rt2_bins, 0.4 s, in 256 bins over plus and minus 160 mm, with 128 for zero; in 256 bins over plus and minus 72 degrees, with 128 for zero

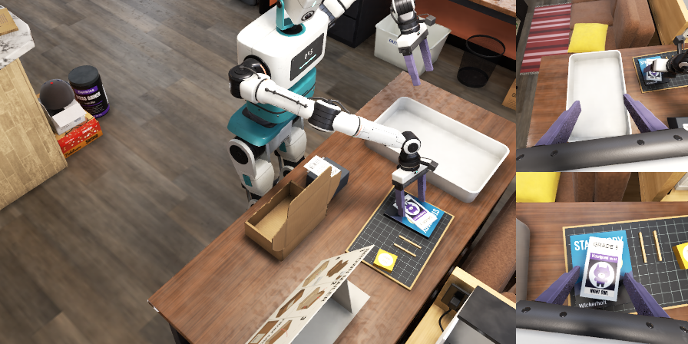R 675 -88 56, 33 -9 -94, -25 -97 0, 94. L 495 210 357, 50 0 -87, 0 -100 0, 92. Base. Camera 866 -1209 1408, -40 51 -76, 79 61 0

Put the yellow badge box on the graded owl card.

0 132 86 145 128 126 138 92 128 128 128 128 128 128 72 128 128 128
